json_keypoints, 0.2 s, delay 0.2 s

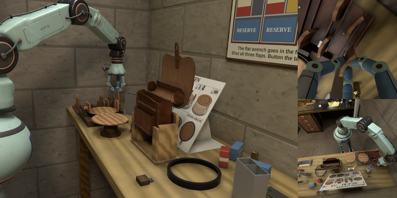R 581 277 96, 0 -1 -100, 98 -19 0, 10, tips 0 -14 146, 12 8 145, -9 7 145. Base. Camera -121 -909 377, 60 77 -23, 79 -61 4
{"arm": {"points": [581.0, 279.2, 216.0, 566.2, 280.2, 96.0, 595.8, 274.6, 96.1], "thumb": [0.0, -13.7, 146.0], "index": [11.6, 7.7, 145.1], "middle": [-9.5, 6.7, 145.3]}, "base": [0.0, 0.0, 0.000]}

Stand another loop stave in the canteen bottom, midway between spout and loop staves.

{"arm": {"points": [527.4, 216.3, 253.2, 517.1, 210.9, 133.3, 536.4, 216.1, 133.1], "thumb": [0.0, -10.6, 144.6], "index": [10.8, 6.4, 144.5], "middle": [-7.8, 4.2, 144.1]}}
